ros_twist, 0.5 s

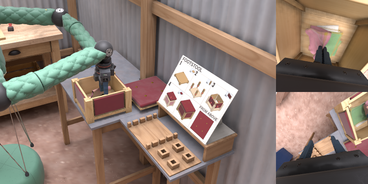R 552 -722 302, -1 0 -100, 35 94 -1, 59. L 640 -448 127, 0 13 -99, -5 -99 -13, 3. Base. Camera 43 -1941 1103, 42 74 -53, 87 -49 1

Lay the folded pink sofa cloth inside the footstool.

right_twist: {linear: {x: 0.000, y: 0.000, z: 0.000}, angular: {x: 0.00, y: 0.00, z: 0.00}}
right_gripper: {position: 0.059}
left_twist: {linear: {x: 0.000, y: -0.047, z: -0.072}, angular: {x: -0.23, y: 0.00, z: 0.00}}
left_gripper: {position: 0.006}
cmd_vel: {linear: {x: 0.000, y: 0.000}, angular: {z: 0.000}}
